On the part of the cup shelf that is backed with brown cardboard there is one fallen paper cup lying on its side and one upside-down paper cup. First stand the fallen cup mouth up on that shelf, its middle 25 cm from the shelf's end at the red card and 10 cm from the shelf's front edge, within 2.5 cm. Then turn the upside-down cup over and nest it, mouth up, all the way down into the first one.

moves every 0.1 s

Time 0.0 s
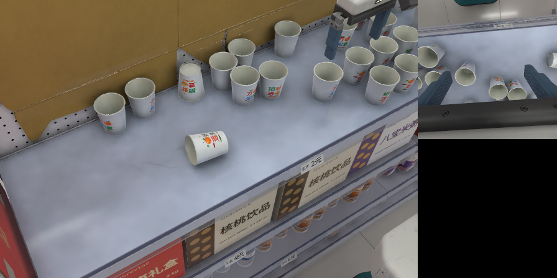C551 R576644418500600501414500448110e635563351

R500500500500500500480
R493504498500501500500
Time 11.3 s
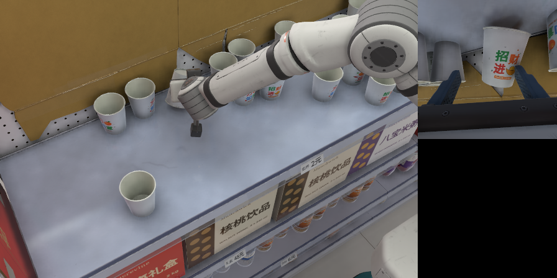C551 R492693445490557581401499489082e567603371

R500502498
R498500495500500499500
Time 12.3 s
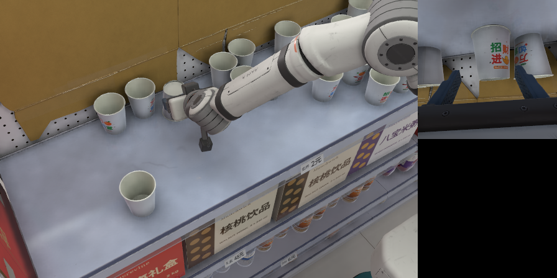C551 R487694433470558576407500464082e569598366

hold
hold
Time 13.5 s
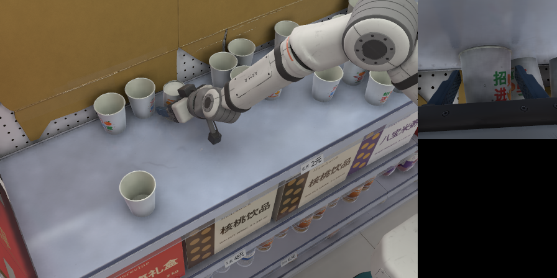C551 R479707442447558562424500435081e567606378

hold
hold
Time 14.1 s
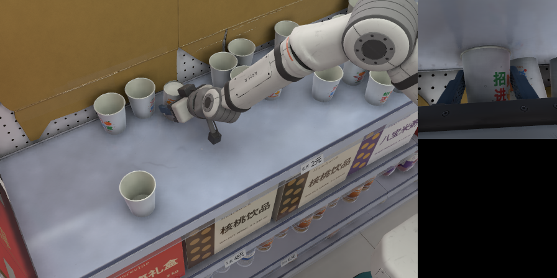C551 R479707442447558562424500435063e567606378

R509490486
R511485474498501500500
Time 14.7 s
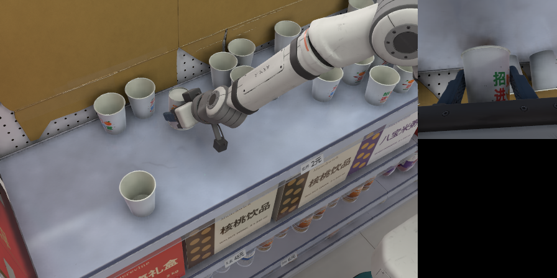C551 R484700428452566558420495440063e573595370

R499500491487505497500
R499500492488505497500
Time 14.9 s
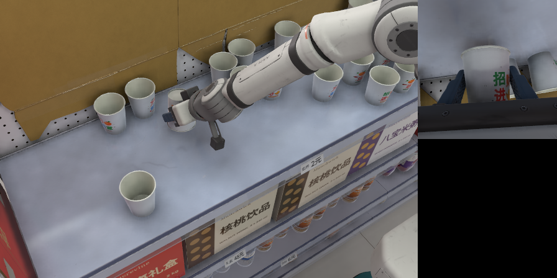C551 R484700426456573553418491444062e573595370

R499500492489505497500
R500500492489505497500
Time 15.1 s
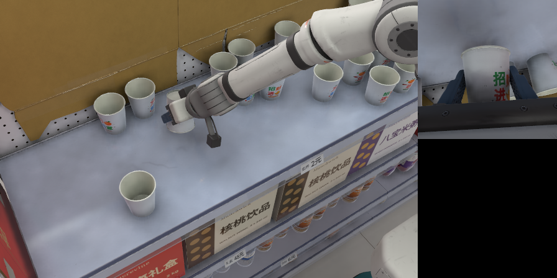C551 R483700424459578548416488448062e573595370

R500500492488505497500
R500501491486506497500
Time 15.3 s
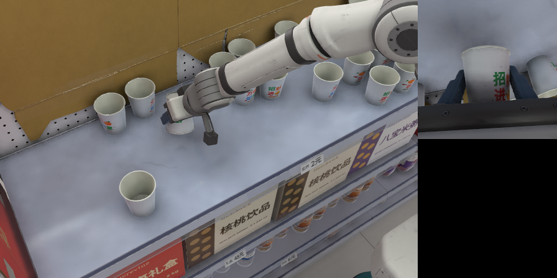C551 R483700422463583542413485452062e573595370

R499501489484507496500
R499501487481508495500
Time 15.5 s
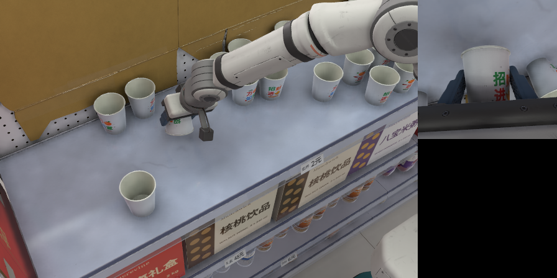C551 R483701420467588534411483459062e573596371

R498501484478509495500
R497502482474510494500
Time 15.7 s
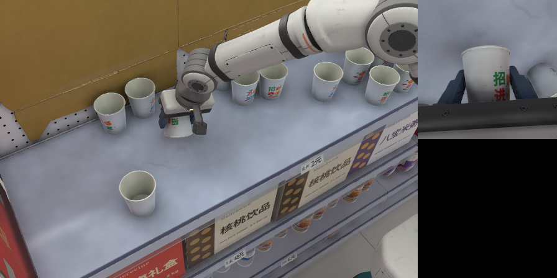C551 R483701417472594521407480468062e572597373

R496502480472511493500
R495502481472512493500
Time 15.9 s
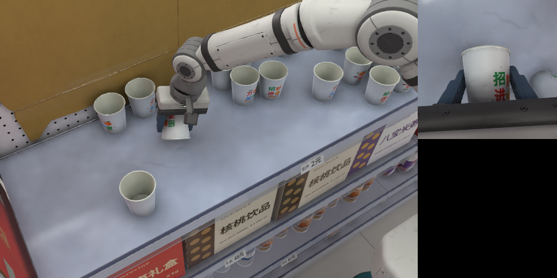C551 R482701412478597503404479480062e570601376

R495502482471512493500
R496502483471512493500
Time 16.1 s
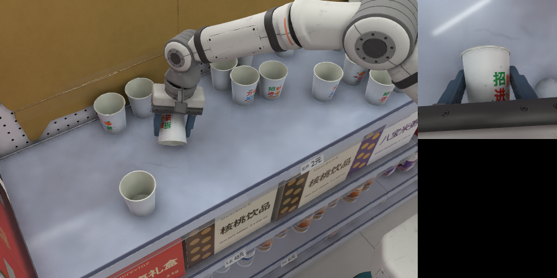C551 R481702408482597484402481493062e567607380

R496502484471512493500
R496503485471512493500
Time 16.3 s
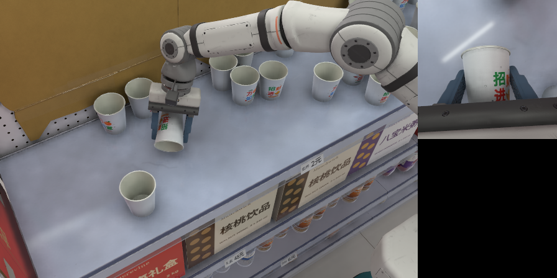C551 R480702405485593465401485505062e565614384

R496504487472512493500
R496508489476510494500
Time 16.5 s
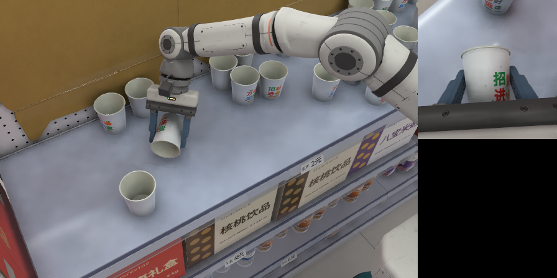C551 R479703402485584448402492516062e563621388

R496512491481508495500
R498512494489504497500
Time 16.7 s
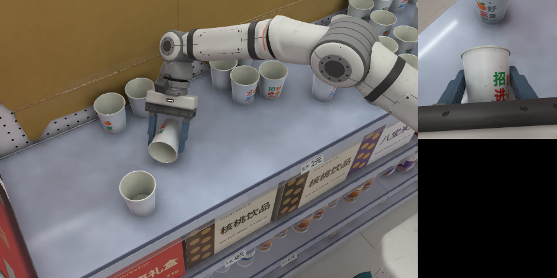C551 R478705400485576437403499522062e561628391

R500510498496502499530
R501505500
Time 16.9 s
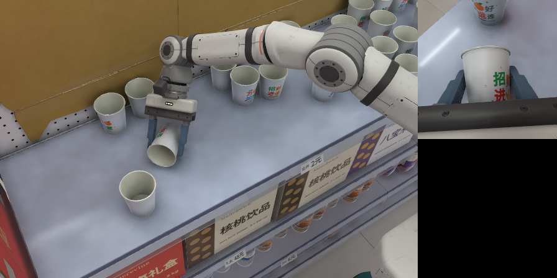C551 R477707399484574435403500524062e561631392

hold
hold
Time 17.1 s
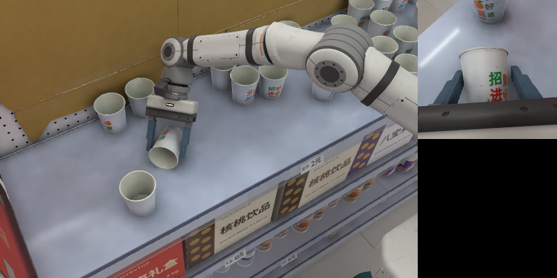C551 R478708399484574435403500524075e561631392

hold
hold
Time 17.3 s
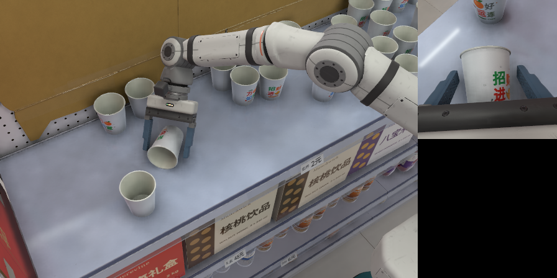C551 R478708399484574435403500524092e561631392

hold
hold
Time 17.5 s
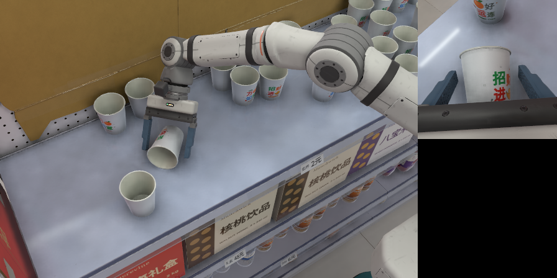C551 R478708399484574435403500524092e561631392

hold
hold
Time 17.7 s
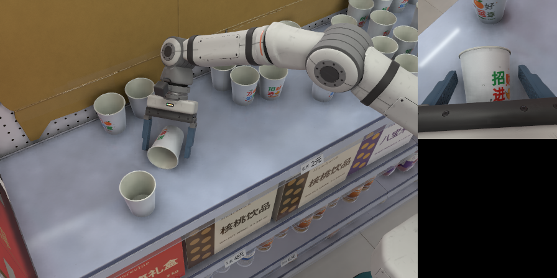C551 R478708399484574435403500524092e561631392

R499500497507500499500
R499501495514500497500
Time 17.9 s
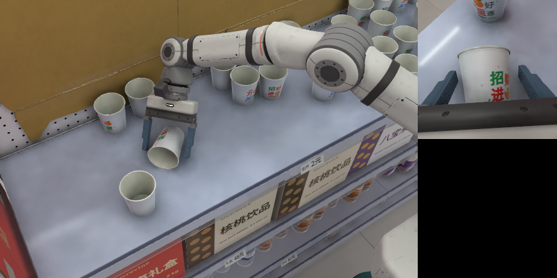C551 R477708399485577438403500524092e561629391

R500501494521499495500
R500502497525499494500
